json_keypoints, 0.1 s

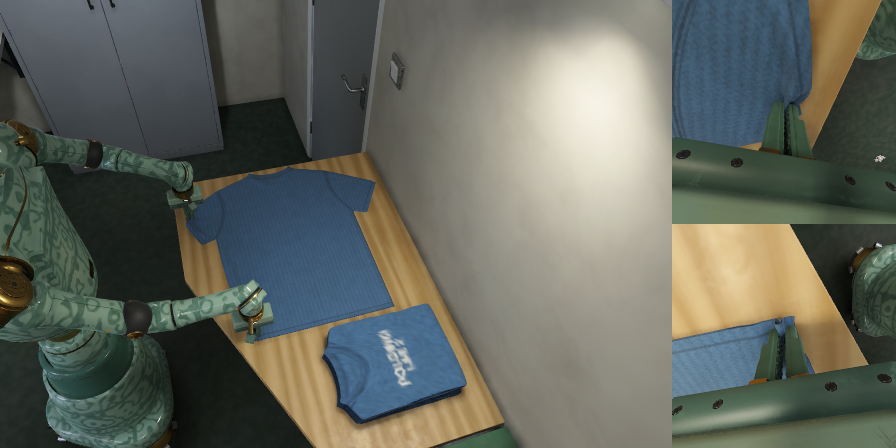R 541 -237 14, 0 0 -100, -100 3 0, 6. L 432 277 14, 0 0 -100, -100 2 0, 4. Base. Camera 471 -953 1381, 25 59 -77, 94 -33 5
{"right": {"points": [541.6, -236.2, 134.4, 554.3, -236.9, 14.4, 528.5, -236.1, 14.5]}, "left": {"points": [432.0, 276.4, 134.5, 420.6, 276.8, 14.5, 444.1, 276.3, 14.5]}, "base": [0.0, 0.0, 0.000]}

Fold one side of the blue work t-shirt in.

{"right": {"points": [540.9, -237.0, 134.9, 554.0, -237.0, 14.9, 526.7, -236.2, 15.0]}, "left": {"points": [431.3, 276.3, 135.0, 421.3, 276.8, 15.0, 441.3, 276.4, 15.0]}}
